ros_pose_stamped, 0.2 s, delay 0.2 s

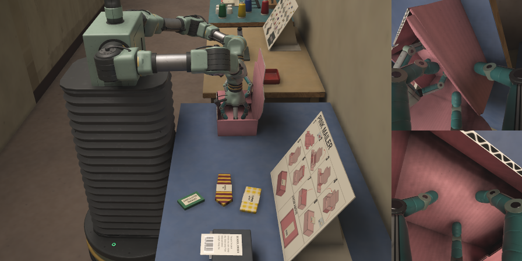R 479 33 15, 0 0 -100, -3 100 0, 68, tips 0 -42 144, 36 21 144, -36 21 144. L 496 155 64, 1 -60 -80, -3 80 -60, 62, tips 0 39 141, 34 -20 141, -34 -20 141. Base. Camera 433 -1546 980, -7 84 -54, 100 6 -4
right_pose: {position: {x: 0.4794, y: 0.0333, z: 0.0152}, orientation: {x: -0.014, y: 1.000, z: 0.002, w: 0.000}}
right_gripper: {position: 0.0678}
right_thumb: {thumb_x: 0.0000, thumb_y: -0.0420, thumb_z: 0.1445}
right_index: {index_x: 0.0362, index_y: 0.0209, index_z: 0.1442}
right_middle: {middle_x: -0.0363, middle_y: 0.0209, middle_z: 0.1442}
left_pose: {position: {x: 0.4958, y: 0.1552, z: 0.0638}, orientation: {x: -0.015, y: 0.948, z: -0.317, w: 0.002}}
left_gripper: {position: 0.0619}
left_thumb: {thumb_x: 0.0000, thumb_y: 0.0389, thumb_z: 0.1411}
left_index: {index_x: 0.0336, index_y: -0.0197, index_z: 0.1412}
left_middle: {middle_x: -0.0336, middle_y: -0.0199, middle_z: 0.1410}
base: {forward: 0.0000, left: 0.0000, turn_left: 0.000}

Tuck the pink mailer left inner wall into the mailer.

right_pose: {position: {x: 0.4790, y: 0.0333, z: 0.0025}, orientation: {x: -0.015, y: 1.000, z: 0.005, w: 0.000}}
right_gripper: {position: 0.0729}
right_thumb: {thumb_x: 0.0000, thumb_y: -0.0408, thumb_z: 0.1449}
right_index: {index_x: 0.0382, index_y: 0.0260, index_z: 0.1462}
right_middle: {middle_x: -0.0402, middle_y: 0.0229, middle_z: 0.1460}
left_pose: {position: {x: 0.4961, y: 0.1484, z: 0.0559}, orientation: {x: -0.014, y: 0.982, z: -0.189, w: -0.001}}
left_gripper: {position: 0.0607}
left_thumb: {thumb_x: 0.0000, thumb_y: 0.0391, thumb_z: 0.1422}
left_index: {index_x: 0.0332, index_y: -0.0189, index_z: 0.1414}
left_middle: {middle_x: -0.0332, middle_y: -0.0187, middle_z: 0.1410}
base: {forward: 0.0001, left: -0.0001, turn_left: 0.000}
